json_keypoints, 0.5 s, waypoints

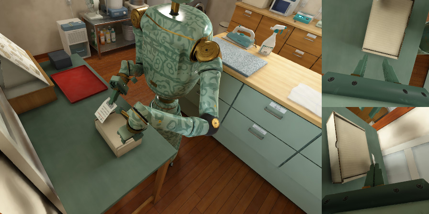R 448 21 152, 78 46 -42, 48 -2 88, 0. L 501 231 137, 3 -29 -96, -100 2 -4, 39. Base. Camera 758 593 785, -54 -45 -71, -73 68 12
{"right": {"points": [354.2, -33.9, 202.4, 443.5, 20.9, 142.9, 453.3, 20.5, 160.8]}, "left": {"points": [497.4, 266.6, 251.5, 471.5, 231.8, 135.7, 530.9, 230.5, 138.1]}, "base": [0.0, 0.0, 0.000]}

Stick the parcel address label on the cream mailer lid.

{"right": {"points": [348.3, 51.9, 199.9, 437.6, 106.7, 140.5, 447.1, 106.7, 158.1]}, "left": {"points": [497.1, 266.3, 251.5, 471.2, 231.6, 135.7, 530.6, 230.3, 138.1]}, "base": [-0.2, -0.3, 0.000]}
